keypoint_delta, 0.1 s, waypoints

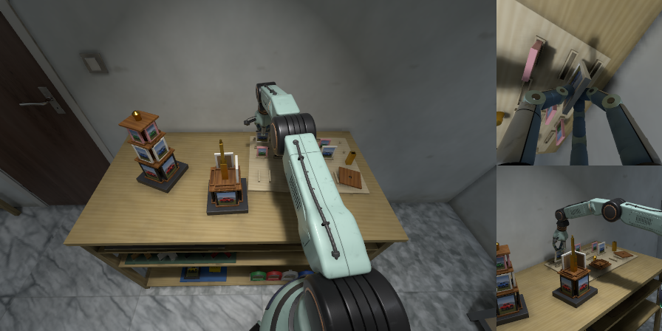R 74 643 829, 1 96 27, 5 -27 96, 4, tips 0 -17 147, 5 3 146, -6 3 146. Base. Head -34 47. Camera 764, 0 74 68, 100 0 0

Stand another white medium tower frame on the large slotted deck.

R500496500500500505499502496t500516492i482490486m518490487 B500500500 E503500
